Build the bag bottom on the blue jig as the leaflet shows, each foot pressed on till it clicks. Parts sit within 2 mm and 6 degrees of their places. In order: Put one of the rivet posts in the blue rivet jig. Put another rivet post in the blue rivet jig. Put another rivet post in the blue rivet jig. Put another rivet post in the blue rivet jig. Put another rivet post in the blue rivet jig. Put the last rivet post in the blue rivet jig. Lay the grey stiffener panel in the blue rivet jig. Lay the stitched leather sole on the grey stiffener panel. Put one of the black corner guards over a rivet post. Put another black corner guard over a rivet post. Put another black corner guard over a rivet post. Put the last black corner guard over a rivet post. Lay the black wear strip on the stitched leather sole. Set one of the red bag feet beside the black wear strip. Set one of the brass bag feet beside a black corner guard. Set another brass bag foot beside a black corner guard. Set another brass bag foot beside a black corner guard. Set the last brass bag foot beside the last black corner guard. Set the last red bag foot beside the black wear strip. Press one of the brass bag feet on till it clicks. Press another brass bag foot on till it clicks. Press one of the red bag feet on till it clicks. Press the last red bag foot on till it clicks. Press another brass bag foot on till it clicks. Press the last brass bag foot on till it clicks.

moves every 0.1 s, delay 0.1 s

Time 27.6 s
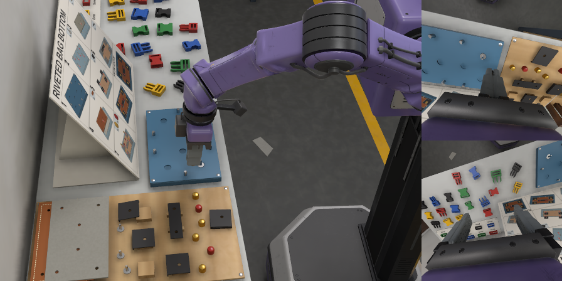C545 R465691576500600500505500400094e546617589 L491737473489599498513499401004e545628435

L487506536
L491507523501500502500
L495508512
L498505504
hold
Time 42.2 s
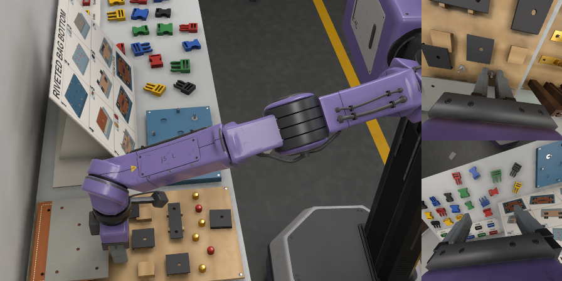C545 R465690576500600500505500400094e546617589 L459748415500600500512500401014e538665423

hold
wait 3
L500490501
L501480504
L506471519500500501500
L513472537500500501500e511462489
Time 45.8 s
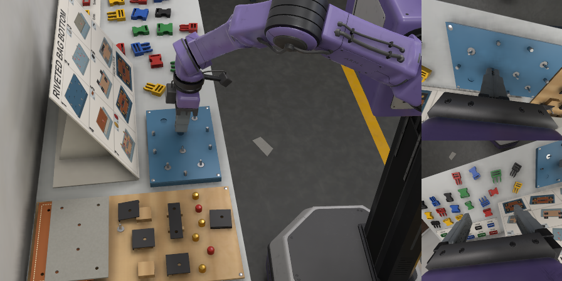C545 R465690576500600500505500400094e546617589 L485745501486599498512500401004e537636455

L502502500500500499500
L502502500501500492500
L500502500502500486500
L500502500502500487500
hold
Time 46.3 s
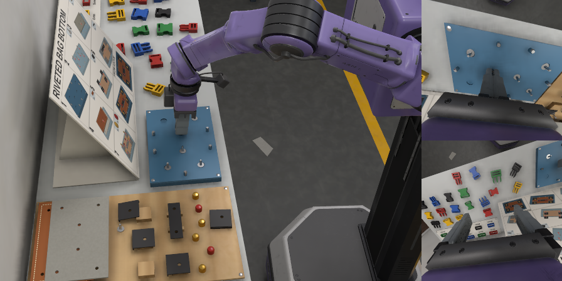C545 R465690576500600500505500400094e546617589 L485746501494600499512500401004e536640454

L500501500
hold
hold
hold
L500501500500500499511
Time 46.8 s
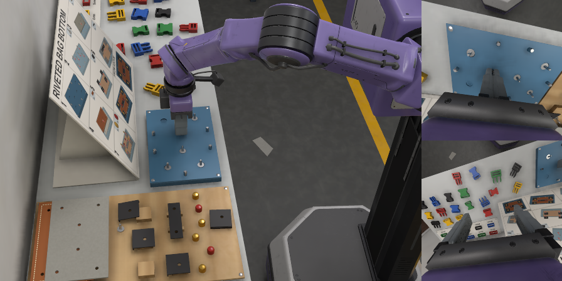C545 R465690576500600500505500400094e546617589 L485746501499600500512500401004e535643453

hold
hold
hold
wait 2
L499491499
L498483495e503492492
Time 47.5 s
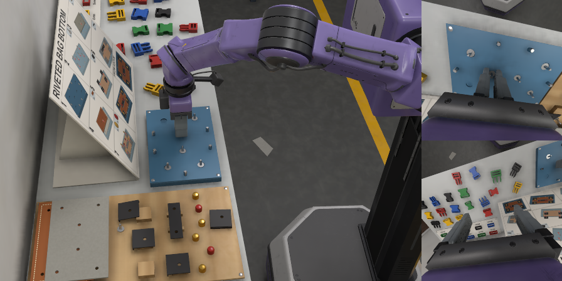C545 R465690576500600500505500400094e546617589 L485746501500600500512500401015e535643453

L492477481e504491481
L485479464
L479486449
L476493442
L474498439
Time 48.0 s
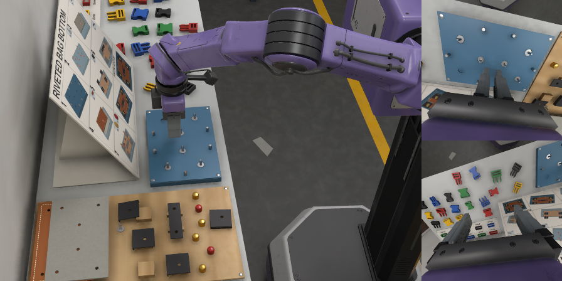C545 R465690576500600500505500400094e546617589 L481738490500600500512500401015e536640445

L474500439e503512470
L475500440e502515472
L475501440e503516475
L475500440e502517480
L475500440
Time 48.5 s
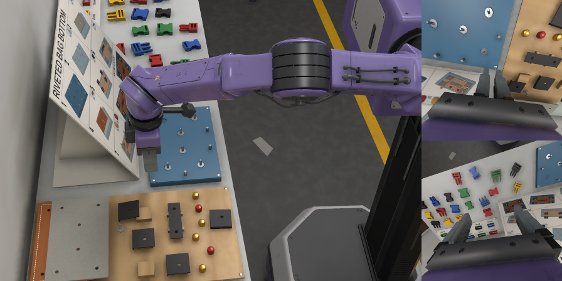C545 R465690576500600500505500400094e546616589 L469738463500600500512500401015e538645432

L476501442
L477502446
L481505455
L485507465
L490509478
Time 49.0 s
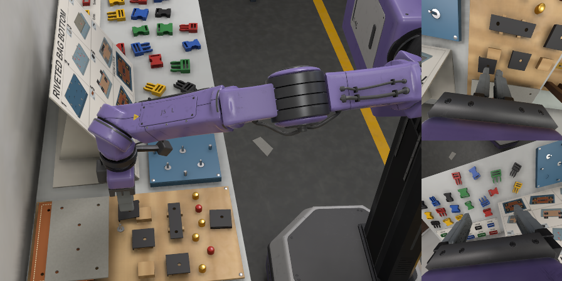C545 R465690576500600500505500400094e546617589 L459739435501600500512500401015e537657427

L494509488
L498506496
hold
hold
L500500500
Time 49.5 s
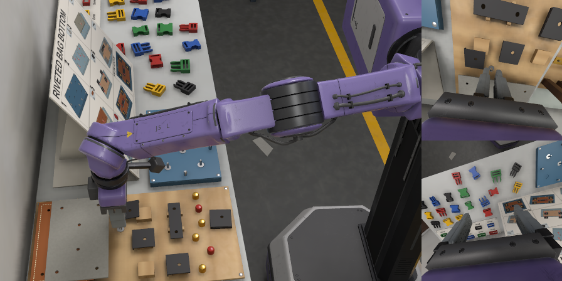C545 R465690576500600500505500400094e546617589 L457742431500600500512500401015e536660428

hold
L500502500
L500509500
L500517500
L500517500
L500512500
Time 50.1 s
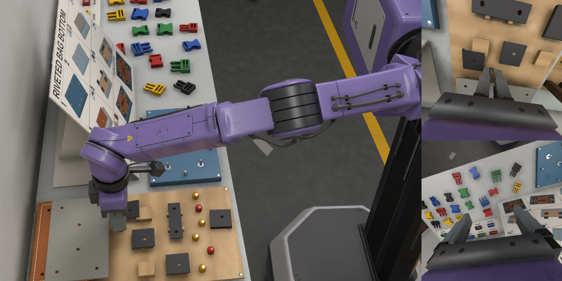C545 R465690576500600500505500400094e546617589 L457745431500600500512500401015e536662429

L500505500
hold
hold
L500500500500500500485
hold
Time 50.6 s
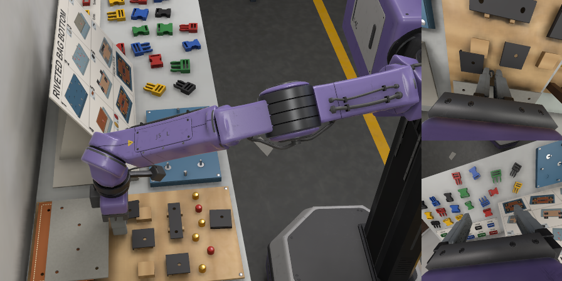C545 R465690576500600500505500400094e546617589 L457748431500600500512500401015e535664429

hold
hold
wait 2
L500491501
L501482503
L506473516e507475492
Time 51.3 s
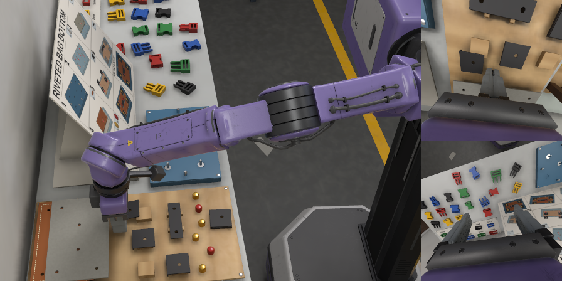C545 R465690576500600500505500400094e546617589 L457747431500600500512500401004e535663429

L513471531e508469492
L519477546
L522487554
L523496559500500500500
L522499560
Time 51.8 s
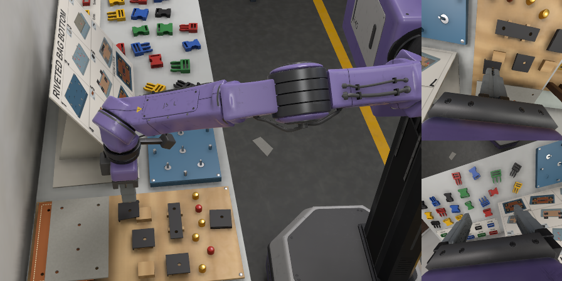C545 R465690576500600500505500400094e546617589 L462737445500600500512500401004e538651428

L520500560500500501500e498485519
L518500560500500502500e497488522
L515500561500500503500e496490527
L512499562500500504500e496491531
L509499563500500505500
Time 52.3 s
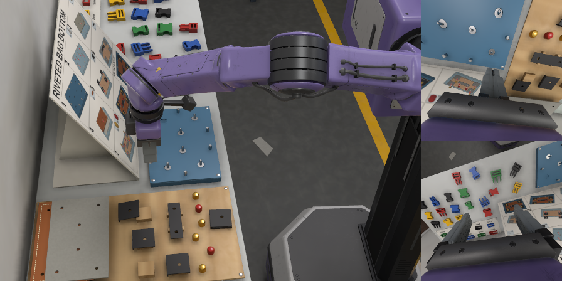C545 R465690576500600500505500400094e546616589 L471737475497600499512499401004e536642440

L507499563500500506500
L506501560500500506500
L505502555500500505500
L504504546500500505500e499504531
L503506537500500504500
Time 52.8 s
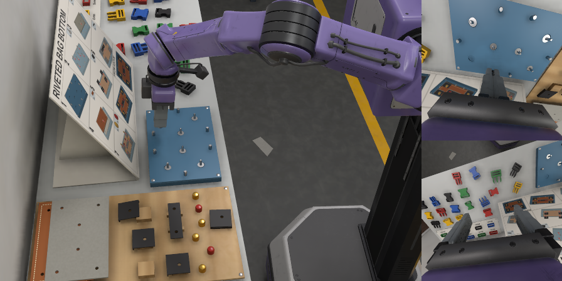C545 R465690576500600500505500400094e546616589 L473737503489599498512499401004e535641458

L502508524
L501508513
hold
hold
hold
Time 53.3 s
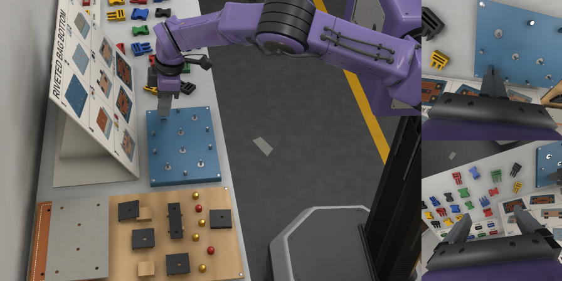C545 R465690576500600500505500400094e546616589 L474740511486599498513500401004e535644462

L500500500
hold
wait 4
L500507501
L500514502
L500516501500500501500
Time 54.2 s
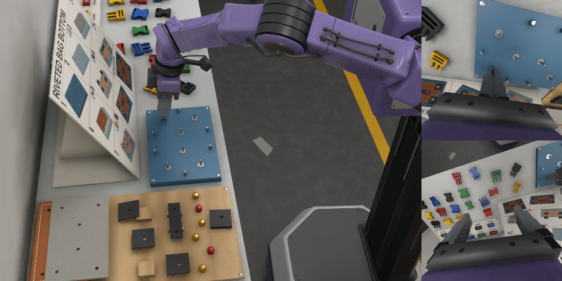C545 R465690576500600500505500400094e546617589 L474742511486599498513500401004e534645463

L500511501
L501505500
L503502500500500499500
L502501500501500492500
L500502500502500485500
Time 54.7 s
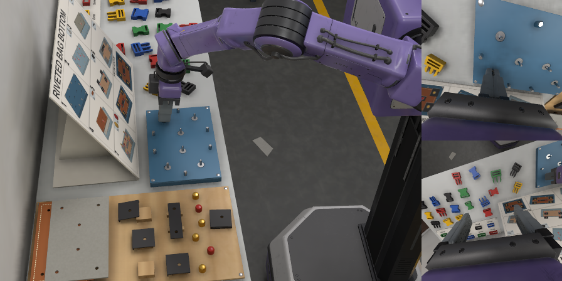C545 R465690576500600500505500400094e546616589 L474745511486599498513500401004e534646464

L499502500502500486500
hold
hold
L500501500
hold
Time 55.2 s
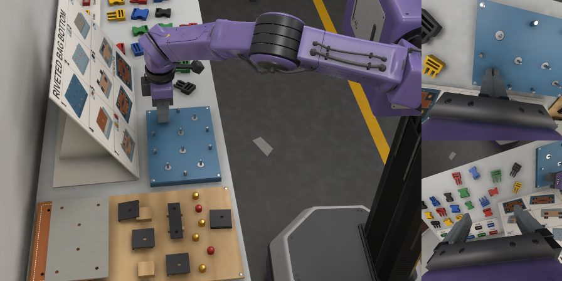C545 R465690576500600500505500400094e546616589 L474746511500600500512500401004e532654464

L500501500
hold
L500501500500500500511
hold
hold
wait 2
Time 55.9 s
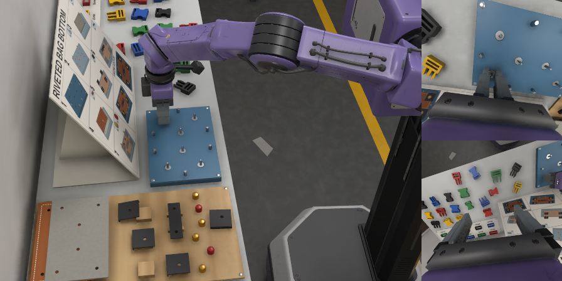C545 R465690576500600500505500400094e546617589 L474746511500600500512500401015e532654464

hold
L500491500
L500482500
L500474500
L501474499e503486493
L499475493502497502500
L498478483504493505500
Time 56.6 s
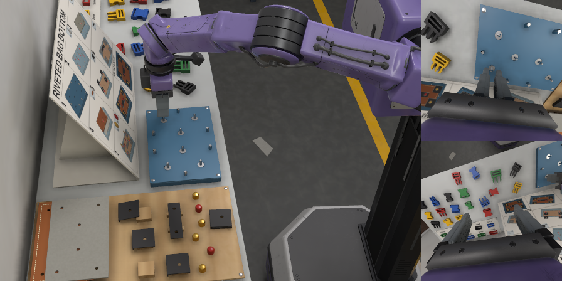C545 R465690576500600500505500400094e546617589 L474738511499600500513500401015e533649463

L494481467508486510500
L494485453511481514500
L493487444514477517500e522462444
L493488441515476518500e526465449
L493489442515476519500e528468460
